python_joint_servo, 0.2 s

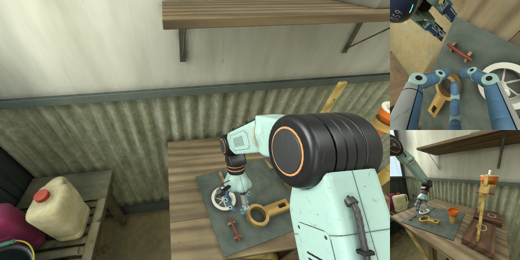R joints -24 42 93 -8 70 -1, 368 153 83, -44 -28 -85, 74 43 -52, 21, tips 0 -18 147, 16 9 147, -16 9 147. Torso joints 282. Base. Head 16 43. Camera 52 233 738, 70 20 -68, 28 -96 0
arm.servo_j([-0.419, 0.733, 1.626, -0.135, 1.214, -0.017])
arm.gripper.move(0.021)
arm.move_thumb(0.000, -0.018, 0.147)
arm.move_index(0.016, 0.009, 0.147)
arm.move_middle(-0.016, 0.009, 0.147)
torso.move(0.282)
base.move(0.000, 0.000, 0.000)
head.move(0.281, 0.749)

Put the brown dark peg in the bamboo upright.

arm.servo_j([-0.432, 0.747, 1.616, -0.139, 1.286, -0.052])
head.move(0.281, 0.752)
